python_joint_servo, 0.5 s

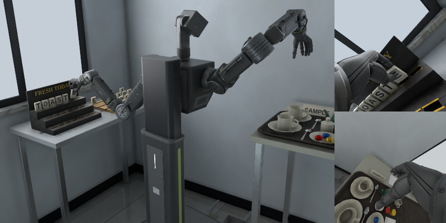R joints 33 131 -11 104 129 -69 3, 359 -438 420, 0 0 -100, 100 0 0, 81, tips 13 -10 103, 18 89 104, 3 90 105, -11 90 102, -24 88 86. L joints -23 25 117 103 15 -69 -9, -142 748 151, -18 45 -88, 10 -88 -47, 5, tips 12 -28 104, 20 -46 105, 6 -46 105, -8 -34 48, -18 -34 43. Torso joints 677. Base. Camera -1222 -1163 713, 67 67 -32, 70 -71 -3
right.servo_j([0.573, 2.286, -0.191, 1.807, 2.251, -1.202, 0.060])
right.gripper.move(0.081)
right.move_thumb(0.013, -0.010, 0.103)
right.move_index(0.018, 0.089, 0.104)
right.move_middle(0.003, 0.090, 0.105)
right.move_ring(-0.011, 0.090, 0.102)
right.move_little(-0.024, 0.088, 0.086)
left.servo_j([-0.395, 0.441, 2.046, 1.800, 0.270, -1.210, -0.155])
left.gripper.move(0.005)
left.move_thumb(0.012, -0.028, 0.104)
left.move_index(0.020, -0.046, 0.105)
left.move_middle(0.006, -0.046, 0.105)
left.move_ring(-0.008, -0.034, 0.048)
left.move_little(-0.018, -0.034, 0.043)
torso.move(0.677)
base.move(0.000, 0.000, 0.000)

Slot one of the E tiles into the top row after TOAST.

left.servo_j([-0.403, 0.437, 2.058, 1.789, 0.279, -1.200, -0.165])
left.gripper.move(0.000)
left.move_thumb(0.015, -0.046, 0.098)
left.move_index(0.018, -0.037, 0.102)
left.move_middle(0.005, -0.039, 0.101)
left.move_ring(-0.008, -0.035, 0.047)
